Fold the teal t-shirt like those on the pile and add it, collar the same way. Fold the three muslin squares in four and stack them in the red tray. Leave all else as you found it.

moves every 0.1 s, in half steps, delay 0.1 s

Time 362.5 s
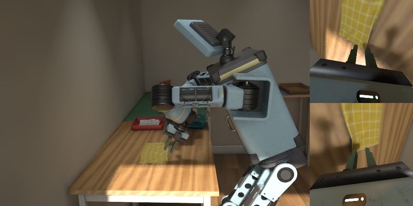C513 R506648677455589503411455493025e562575742 L507647617455589504589545508023e504563551

R463484489509478477500 L499490521509478480500
R464492487507476481500 L500494522509476482500
R463496485505472485500 L500498522507472486500
R462498482506470487503 L501500525505470489503
R461500479507468490500 L500502529507470490500e502510523
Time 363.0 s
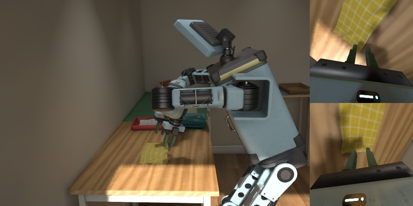C513 R496646673471596500410472468031e551570736 L507645623469595501590529533029e504567552

R459502478507468490500 L501502529507470490500
R460502477505468489500 L501500529507470490500
R461502475505468489503 L501500529506468487503
R462502473506470492500 L501502529506468487500
R465502472506470492500 L501502529507470490500
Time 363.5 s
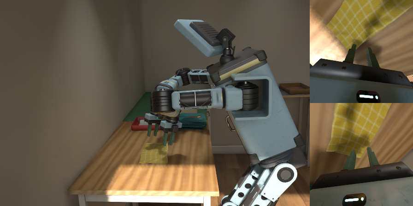C513 R485646666481598498421483441034e541569726 L508646631480598499578517560032e505571558

R469504472505468489500e463494456 L501502529507470490500
R475504473505468489504 L501502529507470490503
R479504474507470490500 L501502527507470490500
R485506475506470492500 L500504524505470489500
R489508477503468493500 L499506521504468491500
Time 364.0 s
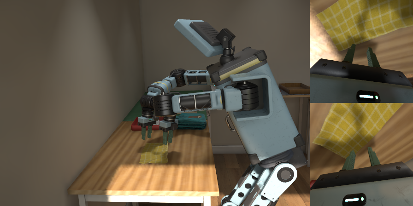C513 R479647659491600499441494420038e532569715 L508646639490599500559506580035e506576563

R492510479501466494500 L497510521503466493503
R494514480503466495500 L495512520503468495500e505508518
R494518480503468495503 L495518520501468494500
R494522480500468496500 L493522519501468494500
R496522480500468496500 L492524516503468495503
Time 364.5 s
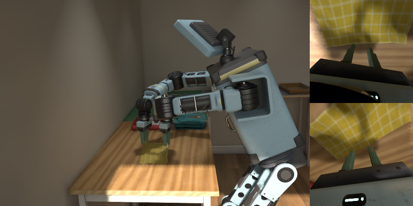C513 R477652653498600498469498405041e528572708 L507650644496600500532501595038e508580568

R497522483500472496500e490508475 L491524514502470496500
R498518486502476496500 L494520513502476496500
R498514490501482498500 L496514509501484498500
R501510494 L498510504501490498500
R499502497500498500500
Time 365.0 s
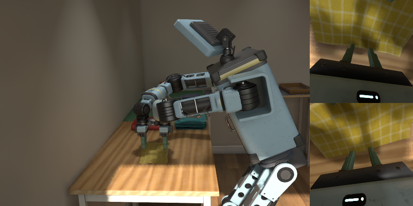C513 R476656650501600499487499401041e526575703 L506655647499600500512500599041e510584571

R500500500500498500500 L498500499500500500500
hold
hold
R500506500 L498506499
R501514498 L498512499
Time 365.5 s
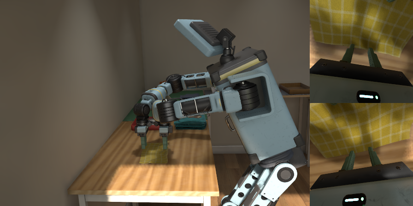C513 R476657650501600499488499401041e526575703 L505655647499600500512500599041e510584571

R499520497 L498520499
R499522497 L498522499
R499522497 L498522499
R498518499 L498518499
R500514500 L500514500
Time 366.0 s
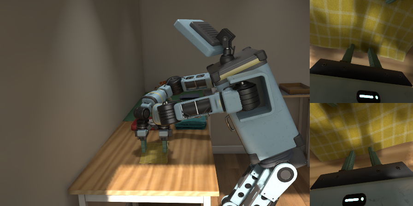C513 R476662649501600499488499401041e526578702 L504661646499600500512500599041e511587571

R500512500 L502512501
R500508500 L502508501
R500504500 L500504500
hold
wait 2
R499504502500500500490 L500504500500500500490
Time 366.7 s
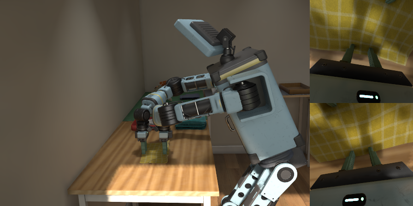C513 R476664649501600499488499401041e526579701 L505662646499600500512500599041e511588571

R499504502500500500490 L500504500500500500490
R500504500500500500490 L500504500500500500492
hold
hold
hold
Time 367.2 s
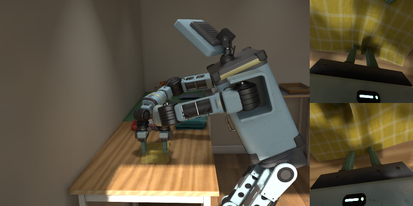C513 R476664649501600500488500401035e526579701 L505662646499600500512500599028e511588571

R500504500498500499493
hold
hold
R500504500499500502490 L500504500500500500490
R500504500499500502490 L500504500500500500490
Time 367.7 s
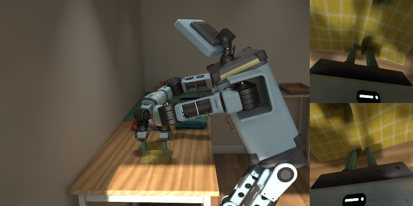C513 R476664650501600499488499401018e526579701 L505662646499600500512500599020e511588571

R500504500498500499496 L500504500500500500494
hold
hold
hold
R501504498500500500493 L500504500500500500493
R501504498500500500493 L500504500500500500493
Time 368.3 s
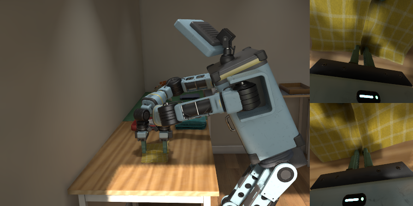C513 R476664650501600499488499401008e526579701 L505662647499600500512500599008e511588571

L498504499500500500495
R500504500500500500495
hold
hold
hold
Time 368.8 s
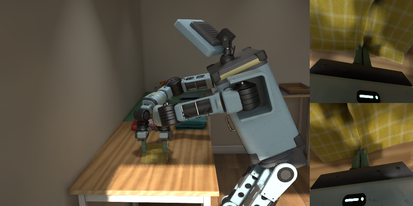C513 R476664649501600499488499401002e526579701 L505662647499600501512500599002e511588571

hold
R500502500 L500502500
R500500500 L500500500
R499496502 L500496500
R499492502 L500492500
R500486500 L500486500
R503482499 L498482499
R502476501498500499500 L498478499
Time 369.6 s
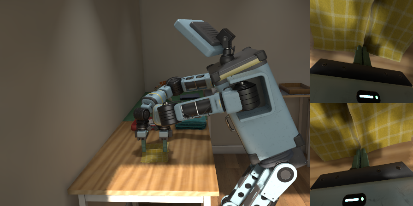C513 R476661649501600499488499401002e526578702 L505660647499600501512500599002e510587571

R500474500 L500474500e494480499
R500480500e497482501 L500478500499500502500
R500488500501500498500 L500486500
R500494500
hold
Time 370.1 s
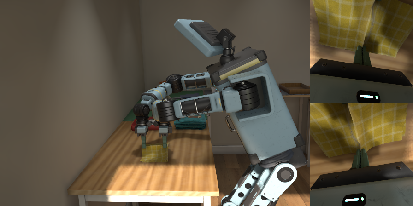C513 R476656650502600499488499401002e526575703 L505655647498600500512500599002e509583571

hold
R500494500 L500494500
R500486500 L500486500
R500478500 L500480500
R503474499 L500476500
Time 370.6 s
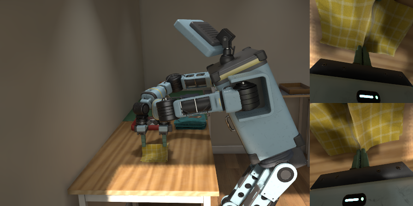C513 R476653650502600499488499401002e526573703 L504652647498600500512500599002e509582570

R503472499 L500472500
R500474500 L500472500
R499480502499500497500 L498480499
R500488500 L500488500
R500494500 L500494500501500503500
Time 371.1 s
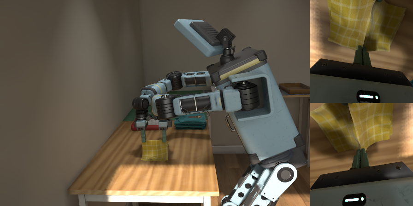C513 R476647650503600498488499401002e526570704 L504646646498600500512500599002e508579570

hold
L500500500500500500500
hold
hold
hold
R500508500 L500506500
